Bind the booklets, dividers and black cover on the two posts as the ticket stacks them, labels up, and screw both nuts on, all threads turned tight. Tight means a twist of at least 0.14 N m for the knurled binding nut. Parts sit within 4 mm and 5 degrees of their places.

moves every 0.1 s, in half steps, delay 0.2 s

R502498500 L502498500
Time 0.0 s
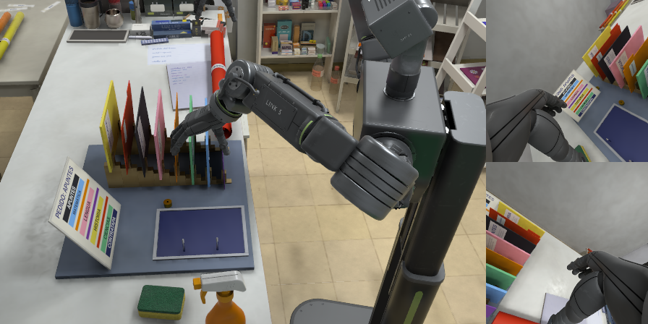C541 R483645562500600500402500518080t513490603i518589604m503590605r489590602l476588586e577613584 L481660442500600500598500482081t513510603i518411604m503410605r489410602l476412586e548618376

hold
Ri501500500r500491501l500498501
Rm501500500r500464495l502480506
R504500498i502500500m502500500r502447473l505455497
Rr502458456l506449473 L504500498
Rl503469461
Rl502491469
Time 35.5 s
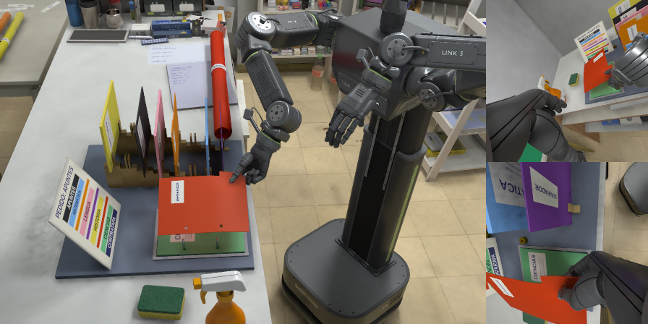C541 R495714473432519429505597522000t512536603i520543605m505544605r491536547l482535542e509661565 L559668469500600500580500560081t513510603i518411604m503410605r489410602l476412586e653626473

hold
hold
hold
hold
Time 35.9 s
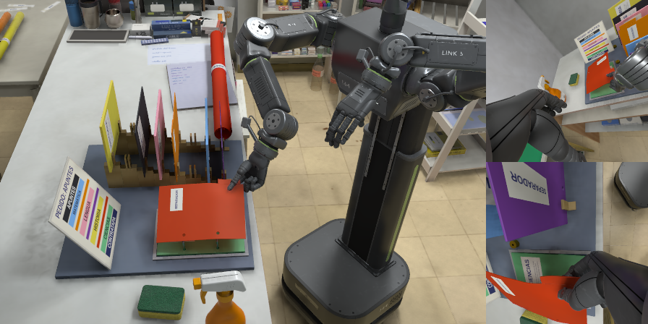C541 R495717473431520430508598520000t512536603i520543605m505544605r491536547l482535542e509662565 L559668469500600500580500560081t513510603i518411604m503410605r489410602l476412586e653626473

hold
hold
R498498506
hold
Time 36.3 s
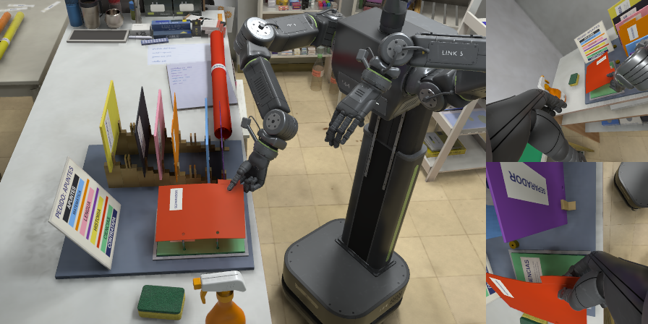C541 R494717473431520430508598520000t512536603i520543605m505544605r491536547l482535542e509662565 L559668469500600500580500560081t513510603i518411604m503410605r489410602l476412586e653626473

hold
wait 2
R498504506500498500500
R496508506500496500500
R493510507500494500500
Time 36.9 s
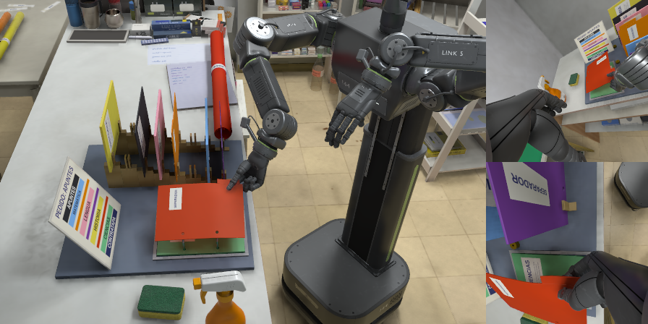C541 R494717473431520430508598520000t512536603i520543605m505544605r491536547l482535542e509662565 L559668469500600500580500560081t513510603i518411604m503410605r489410602l476412586e653626473

R491510507500492500500
R493508507
hold
hold
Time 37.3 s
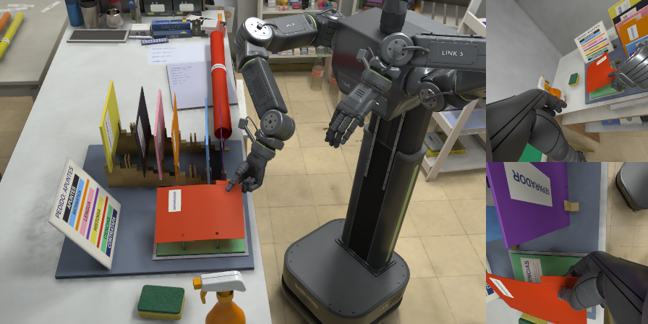C541 R493719474433520428507598521000t512536603i520543605m505544605r491536547l482535542e508663567 L559668469500600500580500560081t513510603i518411604m503410605r489410602l476412586e653626473

Rt507538472m498479485
hold
hold
R502496502
hold
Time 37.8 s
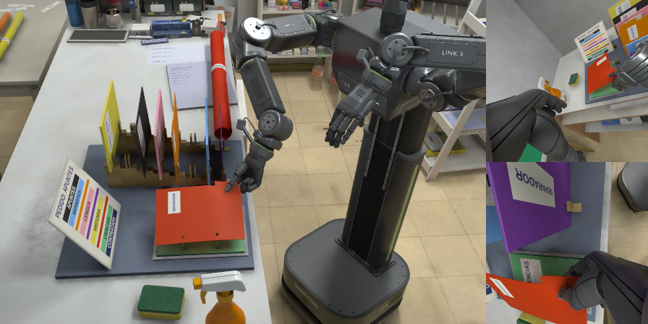C541 R493720474434520427507598521000t512536603i520543605m505544605r491536547l482535542e507663567 L559668469500600500580500560081t513510603i518411604m503410605r489410602l476412586e653626473

R502500502
R502508502
R500514502
R500518504
R500518504
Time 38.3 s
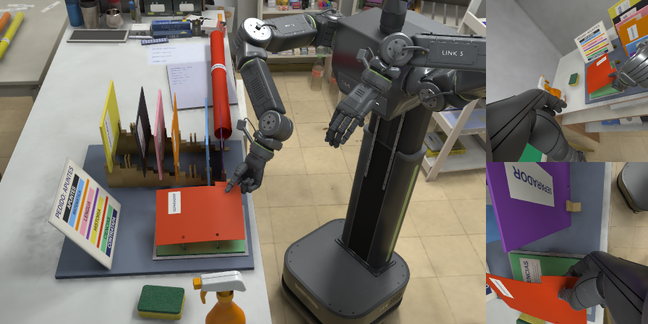C541 R493721474434520427507598521000t512536603i520543605m505544605r491536547l482535542e508664566 L559668469500600500580500560081t513510603i518411604m503410605r489410602l476412586e653626473

R500520504
R502520504
R502518504
hold
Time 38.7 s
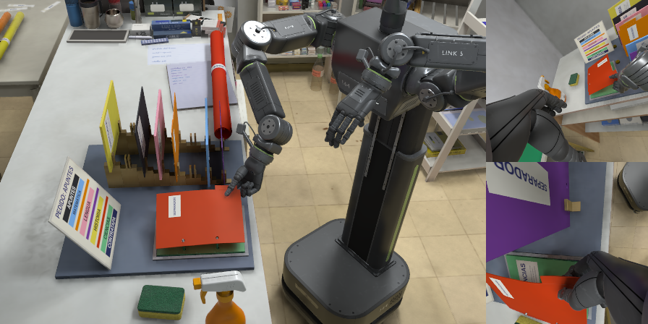C541 R493724474434520427507598521000t512536603i520543605m505544605r491536547l482535542e508666566 L559668469500600500580500560081t513510603i518411604m503410605r489410602l476412586e653626473

R500506504
hold
hold
hold
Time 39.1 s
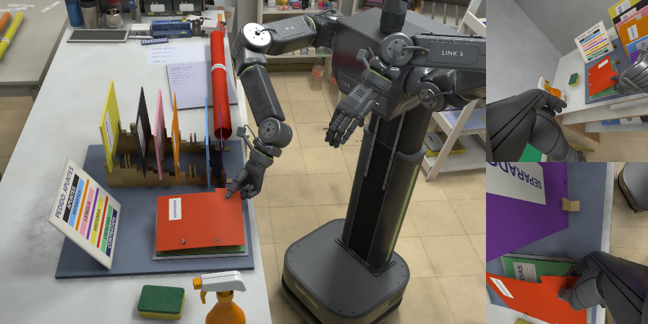C541 R493726474434520427507598521000t512536603i520543605m505544605r491536547l482535542e508667566 L559668469500600500580500560081t513510603i518411604m503410605r489410602l476412586e653626473

R500500502502500496500t505530482i494482490m498483489
R500502502504500494500t502511495i498493497m499494497
R500508502511500489500t500499500i500501500m500501500
R502514502515500485500i500502500
R504520504517500483500t500499500i500502500m500502500
